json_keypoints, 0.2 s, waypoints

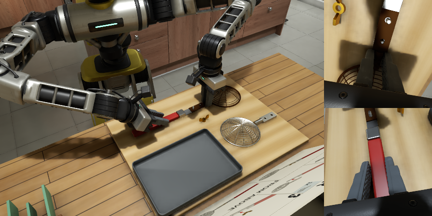R 408 99 892, -15 75 -64, 98 21 1, 23. L 372 269 887, 0 0 -100, -97 -22 0, 13. Base. Camera 952 -34 1468, -71 18 -69, 29 96 -5
{"right": {"points": [426.7, 8.6, 969.0, 387.1, 94.6, 892.3, 429.2, 103.5, 892.5]}, "left": {"points": [372.0, 268.7, 1007.0, 355.3, 264.8, 887.1, 388.0, 272.4, 887.0]}, "base": [0.0, 0.0, 0.000]}

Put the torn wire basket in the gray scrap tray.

{"right": {"points": [425.9, 8.8, 966.6, 397.2, 96.7, 889.4, 417.0, 100.9, 889.6]}, "left": {"points": [372.2, 268.6, 1006.8, 362.0, 266.1, 886.8, 381.7, 270.7, 886.8]}, "base": [-0.2, 0.0, 0.000]}
